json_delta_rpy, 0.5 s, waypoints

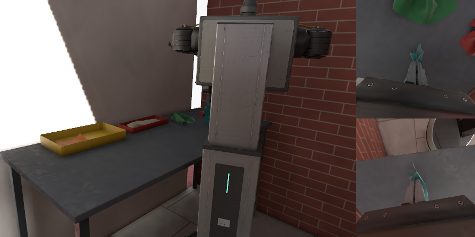R 489 7 150, 1 3 -100, -95 30 0, 2. L 552 213 150, -1 -4 -100, 96 -30 0, 2. Base. Camera -1043 -47 448, 93 27 -25, 29 -96 4

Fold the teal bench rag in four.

{"right": {"position": {"x": 49.0, "y": -27.5, "z": 25.0}, "rotation": {"roll": 0.1, "pitch": 0.1, "yaw": 16.8}, "grip": 0.00}, "left": {"position": {"x": -13.8, "y": -20.2, "z": 25.1}, "rotation": {"roll": -0.1, "pitch": 0.6, "yaw": 16.9}, "grip": 0.00}}
